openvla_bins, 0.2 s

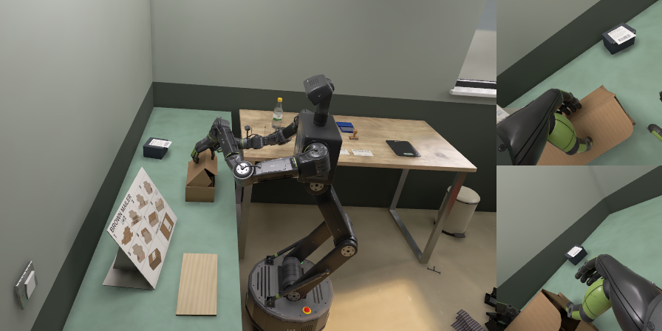R -171 -95 2070, -85 46 -27, -49 -48 73, 47, tips 16 10 123, 21 72 126, 4 72 125, -12 72 122, -28 75 109. L -218 -36 1939, 7 78 62, 100 -7 -2, 61, tips 15 -10 124, 21 -86 125, 4 -87 125, -13 -86 122, -28 -88 109. Base. Camera 1130, 9 -86 -50

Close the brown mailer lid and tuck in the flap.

128 104 141 130 111 118 109 127 135 129 128 128 128 128 128 128 128 128 128 128 128 128 128 128 128 128 128 128 122 128 128 128 128 128 128 128 129 129 128 128 128 128 128 128 128 128 128
